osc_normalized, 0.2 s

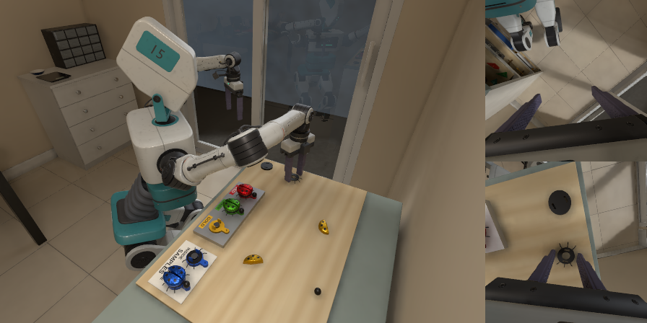R 470 -305 29, 0 0 -100, 98 21 0, 55. L 440 200 89, 0 0 -100, 0 100 0, 128. Base. Camera -49 -956 672, 34 74 -58, 91 -42 -1

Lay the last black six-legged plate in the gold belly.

[0.001, -0.001, -0.003, 0.000, 0.000, 0.000, 0.49, 0.000, 0.000, 0.000, 0.000, 0.000, 0.000, -1.00, 0.000, 0.000, 0.000]
